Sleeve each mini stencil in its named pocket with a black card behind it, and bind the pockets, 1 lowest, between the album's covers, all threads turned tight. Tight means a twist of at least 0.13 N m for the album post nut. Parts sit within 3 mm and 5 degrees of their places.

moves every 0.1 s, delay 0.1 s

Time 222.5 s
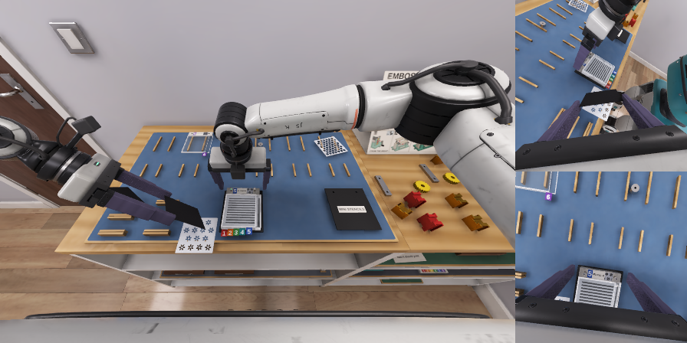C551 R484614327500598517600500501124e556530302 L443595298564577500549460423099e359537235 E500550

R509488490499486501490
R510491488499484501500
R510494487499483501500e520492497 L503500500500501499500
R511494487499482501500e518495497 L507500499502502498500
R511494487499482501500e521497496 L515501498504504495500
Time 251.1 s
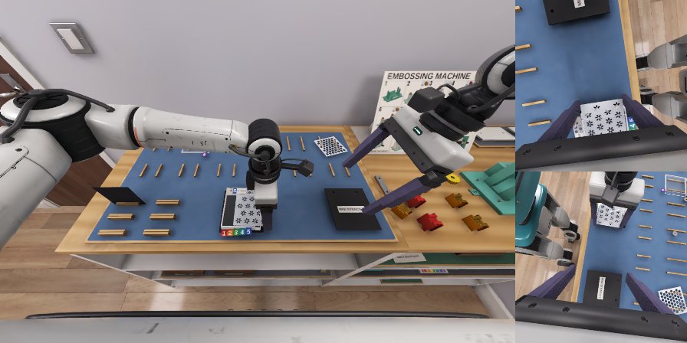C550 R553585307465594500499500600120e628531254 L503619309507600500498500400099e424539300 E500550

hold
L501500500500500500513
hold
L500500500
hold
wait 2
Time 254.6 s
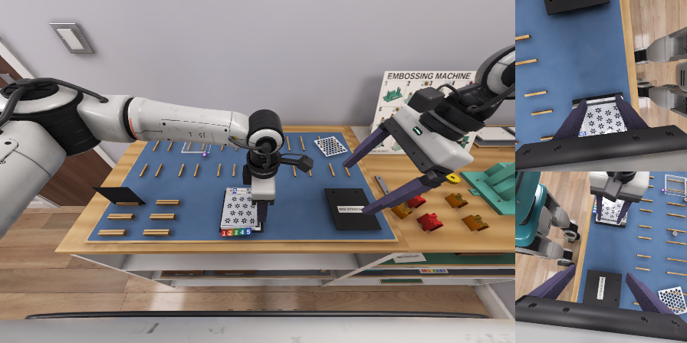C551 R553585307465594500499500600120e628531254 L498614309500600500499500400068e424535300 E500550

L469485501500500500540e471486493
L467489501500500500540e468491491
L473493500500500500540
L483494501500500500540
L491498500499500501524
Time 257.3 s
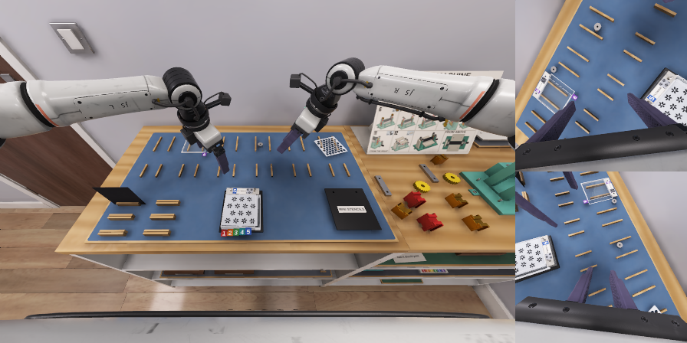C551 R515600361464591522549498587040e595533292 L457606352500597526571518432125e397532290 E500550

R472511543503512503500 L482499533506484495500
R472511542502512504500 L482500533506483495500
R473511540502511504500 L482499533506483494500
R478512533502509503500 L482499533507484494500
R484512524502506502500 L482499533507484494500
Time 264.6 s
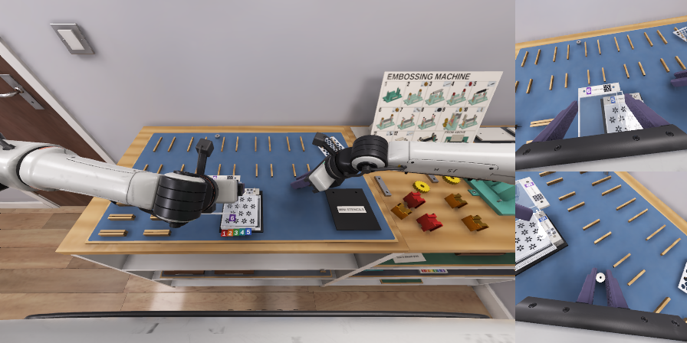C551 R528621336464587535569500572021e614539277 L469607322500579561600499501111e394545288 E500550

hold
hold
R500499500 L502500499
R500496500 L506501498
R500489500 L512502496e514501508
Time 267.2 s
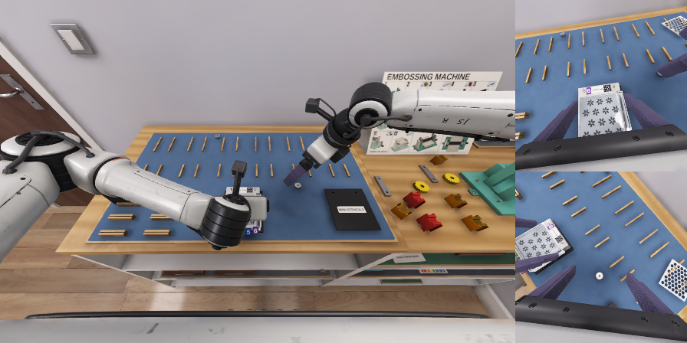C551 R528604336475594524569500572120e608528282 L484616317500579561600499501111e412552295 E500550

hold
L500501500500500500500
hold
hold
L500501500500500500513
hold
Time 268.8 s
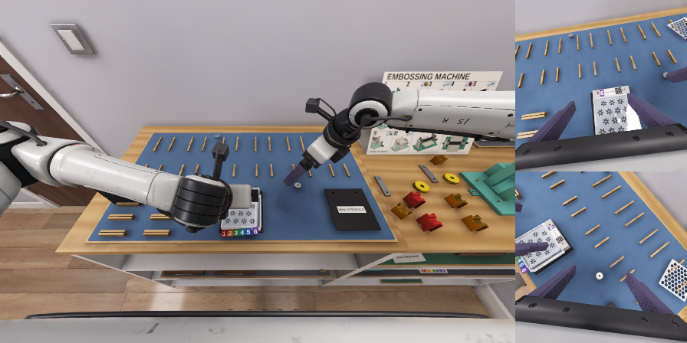C551 R528604336475594524569500572120e608528282 L474608317500583555600500500114e402546292 E500550

L452488500490500500500e449484465
L452489501490499500500e453484462
L452489501490499501500
L451488501490500501500
L451488500490500500500
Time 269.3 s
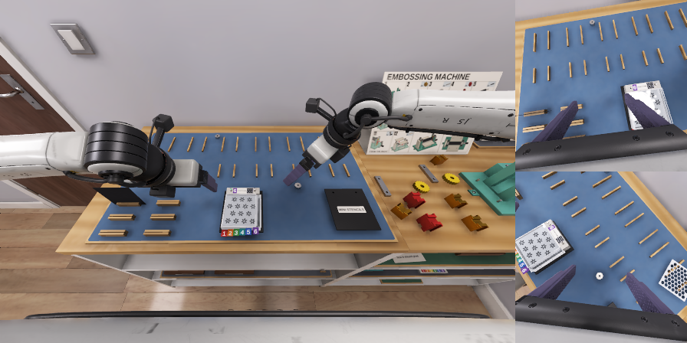C550 R528604336475594524569500572120e608528282 L450602317500591541600500501112e377537273 E500550

L452489500490499500500
L452489501490500501500
L451489501490500501500
L451490500489500501500
L451491500489500501500
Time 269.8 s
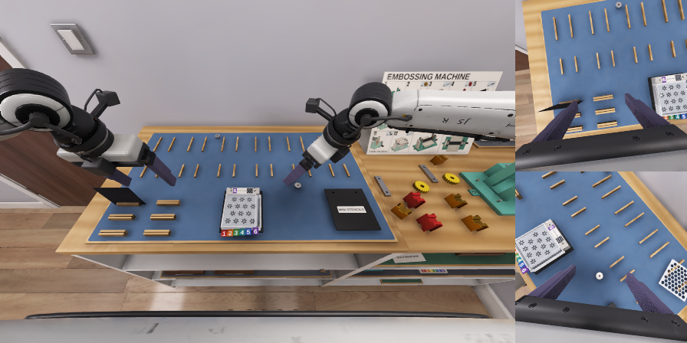C551 R528604336475594524569500572120e608528282 L420595317501598521600499501112e365534254 E500550

L451492501490500501500
L452493500491500501500
L458495500492500501500
L469500500493500501500
L481504500496499501500
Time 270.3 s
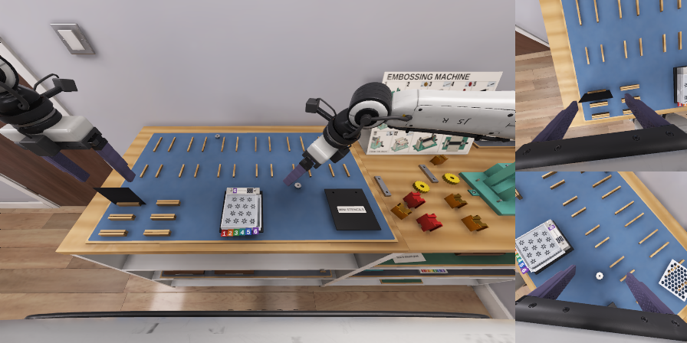C550 R528604336475594524569500572120e608528282 L395591316501600503600499501112e362534248 E500550

L491506501
L497505500500500501500
hold
L500501500
hold
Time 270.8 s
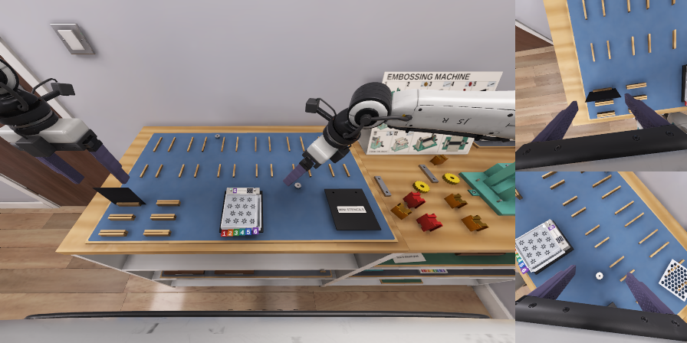C551 R528604336475594524569500572120e608528282 L392593316500600500600500501112e362534248 E500550

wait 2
L501504499
L502509498
L502514497499500500500
L502517497
Re500501500 L502517498e499500498
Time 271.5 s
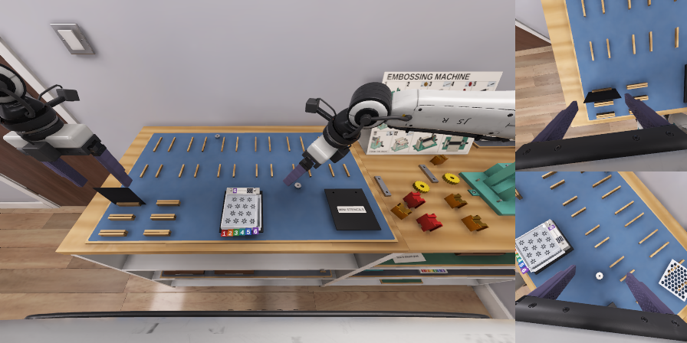C550 R528604336475594524569500572120e608528282 L392597316500600500600500501112e362535247 E500550

L501514499
L500508500
L500505500
hold
hold
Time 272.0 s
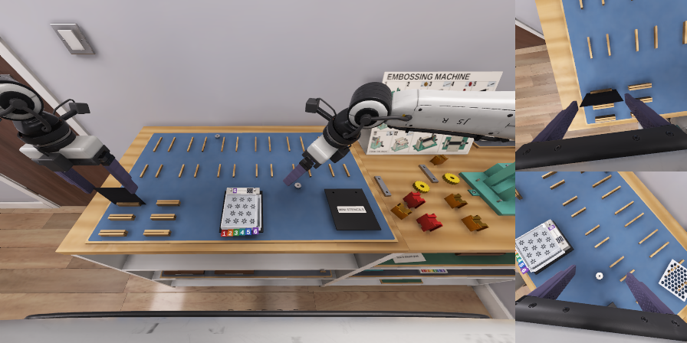C551 R528604336475594524569500572120e608528282 L393603315500600500600500501112e362536247 E500550

L500500500500500500484
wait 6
L500500500500500500494
hold
hold
R498499495500498500494 L500497500
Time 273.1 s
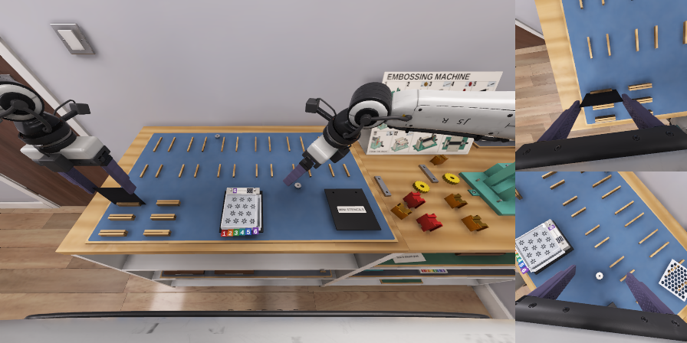C551 R528604336475594524569500572120e608528282 L393603315500600500600500501099e362536247 E500550

R496497489500494499500 L501493500
R493495481500490499500 L503488499500501499500
R490494475499486499500 L506484499500503497500
R488493471499484499500 L514484497500506495500
R487492469499483499500 L522488495501510492500
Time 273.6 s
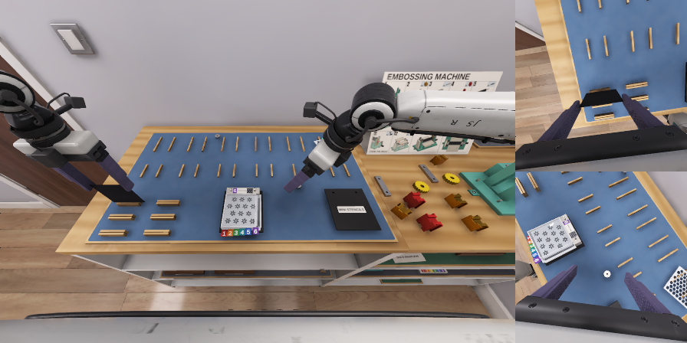C551 R525602328474594520558499581114e609527281 L394599315502600500600498499099e362535247 E500550

R487491468499483500500 L527494494501512490500
R487492467499483500500e501493498 L530497493502513489500
R487492468499483500500 L531498493502514489500
R487492469500482501500 L531499493503514488500
R488492469500482501500 L531499493503514488500
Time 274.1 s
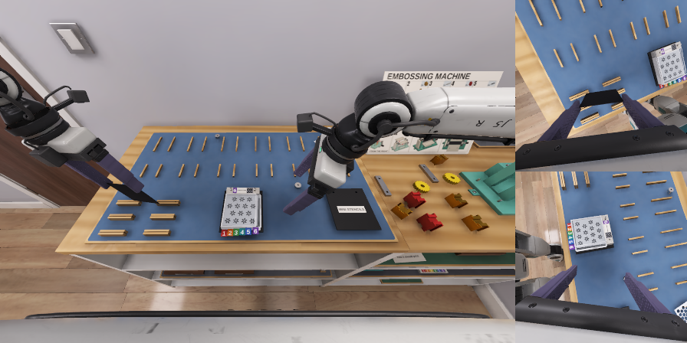C550 R518597310470595510529500596114e609524280 L409594312519598500595481476099e362535245 E500550

R488493469499484501500 L531499493504514489500
R489497474499487501500 L531500493505514489500
R490501481500490501500 L531500493505513488500
R493503489500494501500 L531500493505513488500
R496504496 L530501493506512489500e498500497
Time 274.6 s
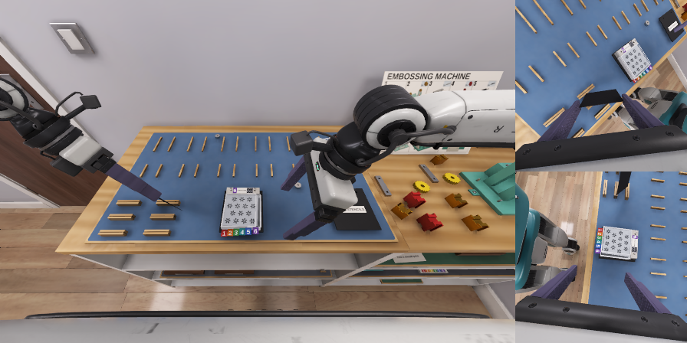C550 R512595295466594501501500600114e608524281 L426594308540592500580465450099e361537243 E500550

R499503499500499500500 L531501493507512489500e499499497
R500502500 L530501494508512488500
L530502493508512488500
L530501493508511489500
L531500493509511489500
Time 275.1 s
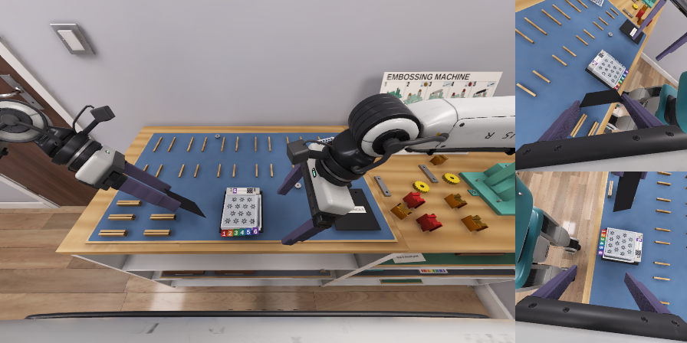C550 R511597294466594500499499600114e608525282 L442595305557582501559459430099e361538242 E500550

L530500493510511489500
L530500493510510488500
L530500493510509488500
L530501493510509489500
L529501493511509489500
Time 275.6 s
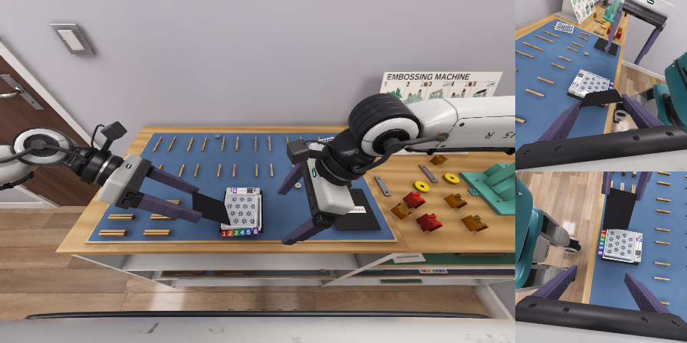C551 R511597294466594500499500600114e608525282 L460596301575566501532465412099e361541243 E500550

L529500493512509489500
L529499493512508489500
L530500493512507489500
L529500493512507489500e505511510
L527500493512506489500
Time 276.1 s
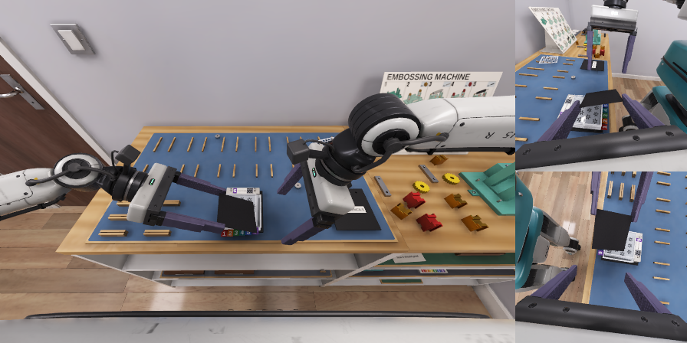C551 R511596294466594500499500600114e608525282 L477596297587549501512482402099e363547247 E500550

L525500494512505490500
L519500496509503493500
L511499498505502496500
L505499498502501497500
L502500499501501499500
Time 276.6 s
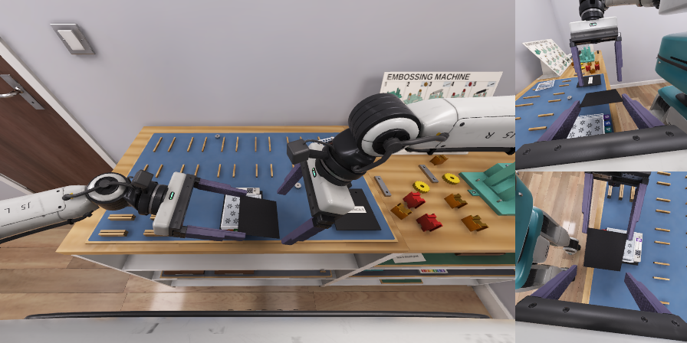C551 R511596294466594500499500600114e608525282 L488596294593535501502499400099e366554251 E500550

L501500500
hold
hold
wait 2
R499502500
R498505500
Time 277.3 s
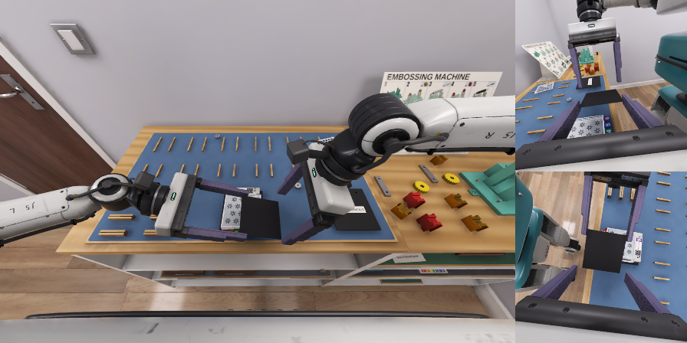C551 R511597294466594500499500600114e608525282 L489596294594535501501500400099e366554252 E500550

R496509500499500499500
R496511500
R496511500 L500500500500500499500
R497509500500500499500
R498506500
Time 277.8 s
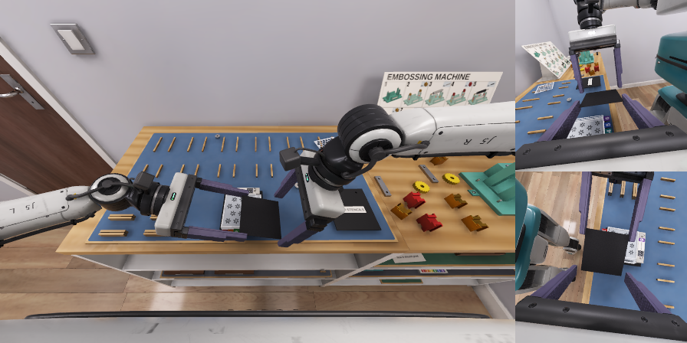C551 R509601294467594499499501600114e605527285 L489596294594534501501500400099e366554251 E500550

R499503500
hold
hold
R500500500500500500483
hold
hold
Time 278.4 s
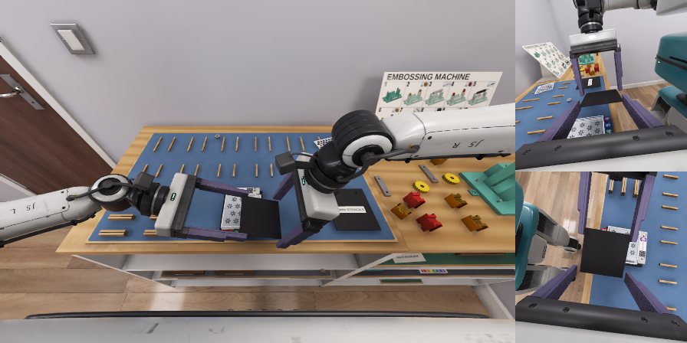C551 R509603294468595499499500600114e604528286 L489596294594534501501500400099e366554251 E500550

hold
hold
R500500500500500500496
hold
hold
L500500500500500500513
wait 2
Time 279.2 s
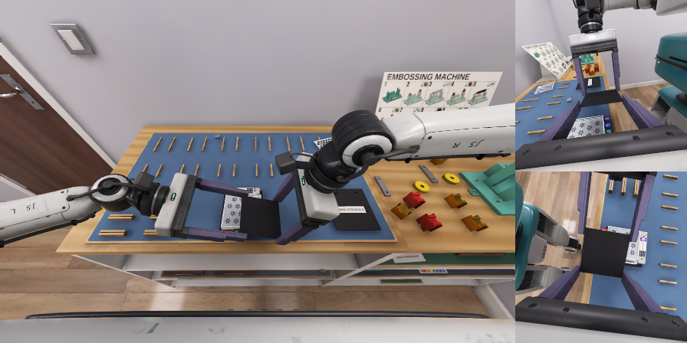C551 R509603294468595499499500600099e604528286 L489596294594534501501500400101e366554251 E500550

hold
R501501502500500499500 L497499500
R503503505500500497500 L493498500
R507505509500500493500 L487496502500499501500
R512508514500500489500 L481495507499498502500
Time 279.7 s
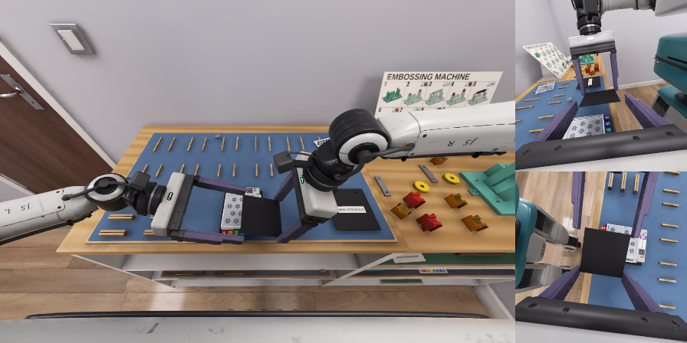C551 R510604296471596499499501600099e603527286 L487595294594534501501500400112e365554250 E500550

R515510518500500487500e482491511 L480496517497496504460
R517511520500500486500 L483501529495493507460
R517512520500500486500 L486505538493490509460
R515515518500500487500 L488506544492489510500
R511518513501500490500 L488507546492488511460
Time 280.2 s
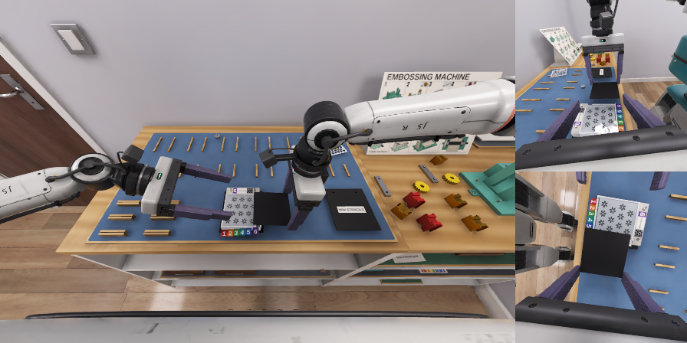C551 R518610306496600499499501600099e594524292 L477595308589545509514491401091e364549250 E500550

R506518508501500494500 L489507544493487510460e508490521
R503514504 L491506536495489508468e507488518
R501508501500500499500 L493504526497492506500e506493513
R500504500 L496502515498495504500e503495507
Le501499502
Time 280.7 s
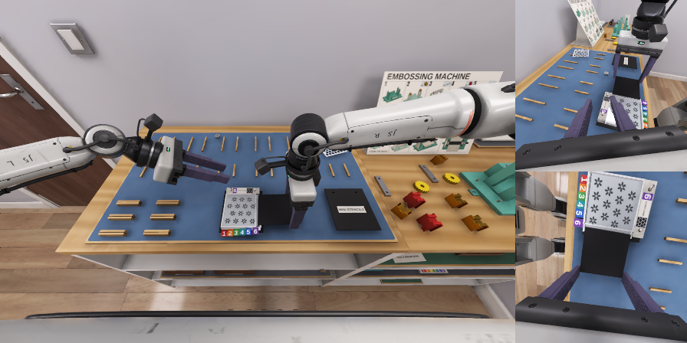C551 R520617309504600499499501600099e588527295 L472598327579559518533485407043e369545261 E500550

hold
hold
hold
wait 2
L498501507499498501500
R499501500501500500500 L496502516498495503500
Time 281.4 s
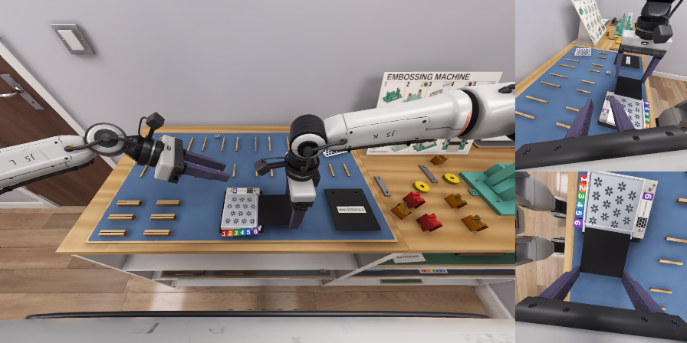C551 R520617309504600499499501600099e588527295 L472598328578560519535485408040e369545261 E500550

R496503500 L493504527496492505500
R493503500 L491506536495489507500
R490502500500499500500 L489506542495487508500e515487523
R488502500 L488506544495485509500
R486502500 L487505545496484509500
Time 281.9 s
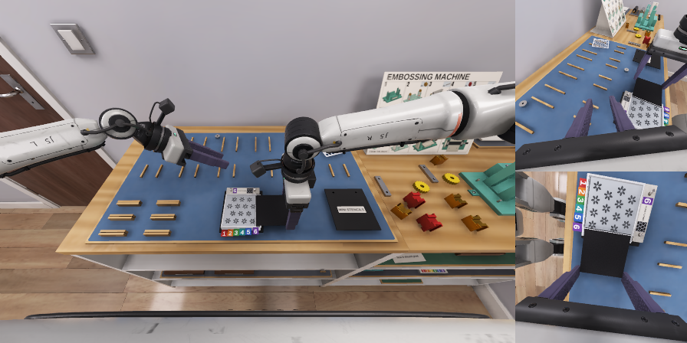C550 R517618309504600500499500600099e585527296 L468600344567569526551482416040e374541270 E500550

R484501500 L487506544496484508500
R483501500 L487506544497484508500
R483501500 L487506544497484508500
R484501500 L488505543498485507500
R485501499 L489505539499486506500
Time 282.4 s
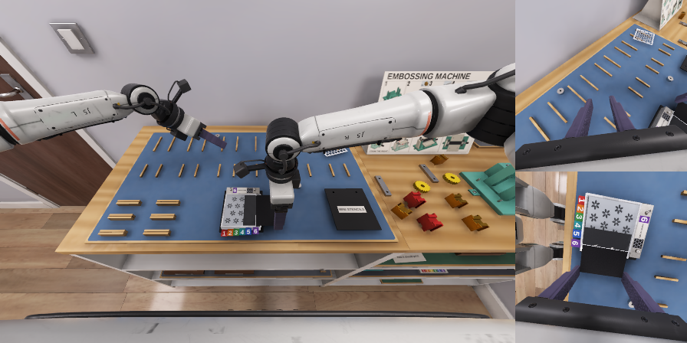C551 R509619309504600500498500600099e577528299 L461603369546580537576486437040e387536283 E500550

R488501500 L491503529499489505500
R493500500 L494502519500493504500
R497500500 L497502509500496502500
R499500500
L500500500
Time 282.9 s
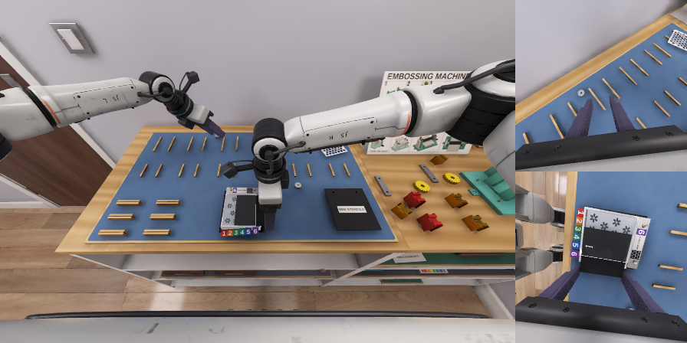C551 R503619309504600500498500600099e572529300 L456605382533584542587491451040e397535290 E500550

hold
R500500500500500500510
hold
hold
hold
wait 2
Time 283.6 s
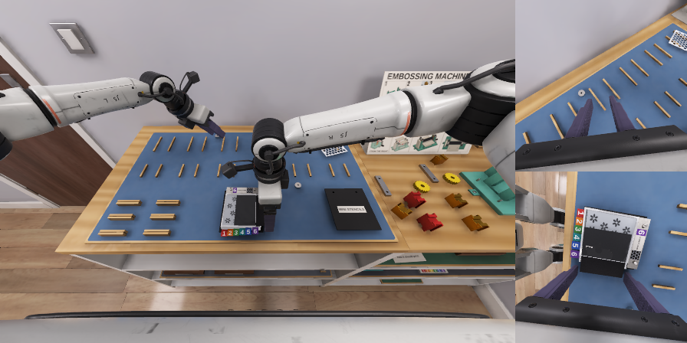C551 R503619309504600500498500600109e572529300 L457605382533584543587491451040e397535290 E500550

L500500501
R500497500 L498500506500498501500
R501494501 L497501512500496502500
R504488504501502501500e504491498 L494503521500492503500
R508485509502505501505e510487496 L492504529500489504500
R516487518502509501500 L491504532500488505500
